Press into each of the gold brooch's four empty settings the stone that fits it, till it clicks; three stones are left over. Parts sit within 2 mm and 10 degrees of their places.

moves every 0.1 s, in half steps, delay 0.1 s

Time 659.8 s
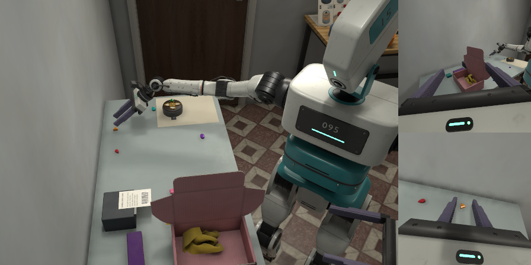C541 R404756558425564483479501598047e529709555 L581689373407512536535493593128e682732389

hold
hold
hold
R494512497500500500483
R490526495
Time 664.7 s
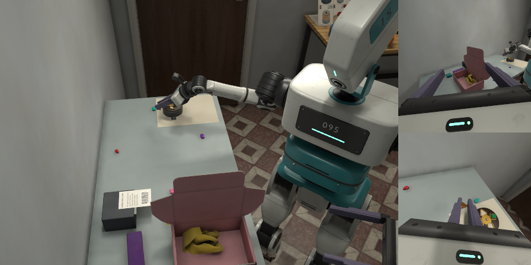C541 R453748576428563528537500593018e575722553 L582689373407512536535493593128e682732390

R500504500500500498500
R500502500
hold
hold
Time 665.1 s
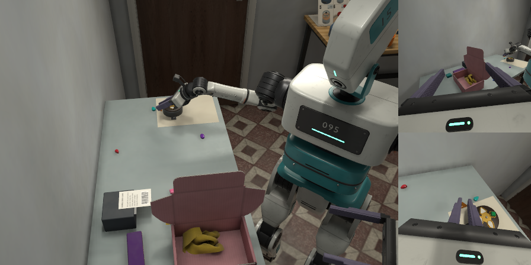C541 R453749576429564529537500593018e575722553 L581689373407512536535493593128e682732390

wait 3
R505500513
R510500525
R516500540
R519500550
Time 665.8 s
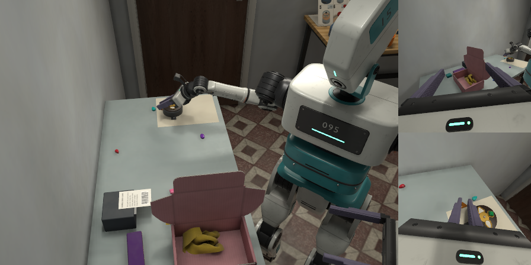C541 R455749580429564529537500593018e577720555 L582689373407512536535493593128e682732390

R519504550
R518506546500502502500
R515508536
R512510525
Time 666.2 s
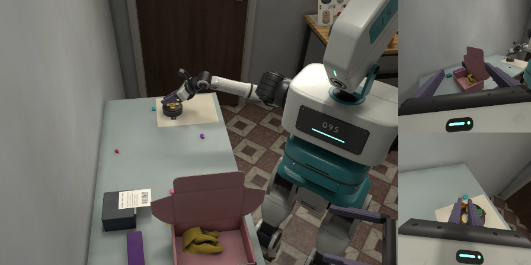C541 R458750589428564529537500593018e580718556 L582689373407512536535493593128e682732390

R507514515
R503514508
R500514502
R500512500
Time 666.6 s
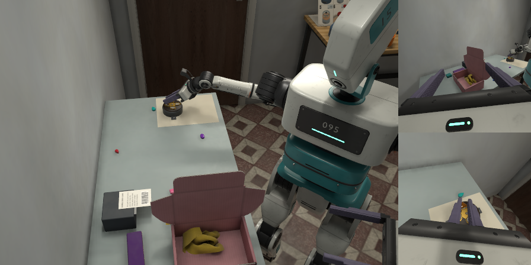C541 R460753593428563529538500593018e581717556 L582689373407512536535493593128e682732390

R500510500
R500510500
hold
hold
